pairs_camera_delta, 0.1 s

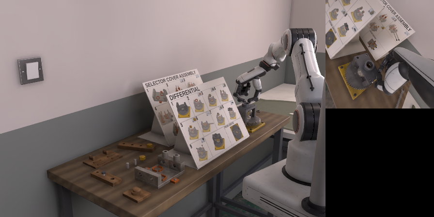R 426 -28 1751, 1 96 29, -99 -4 17, 0, tips 24 52 155, 27 80 157, 9 63 99, -14 59 89, -31 57 80. Base. Camera 1457, -2 -96 -29

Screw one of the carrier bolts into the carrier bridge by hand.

position x=+0 y=+2 z=+0 thumb thumb_x=+2 thumb_y=-2 thumb_z=+0 index index_x=-1 index_y=+2 index_z=+0 middle middle_x=+0 middle_y=+0 middle_z=-1 little little_x=+0 little_y=+0 little_z=+0 | base forward=+0 left=+0 turn_left=+0.0
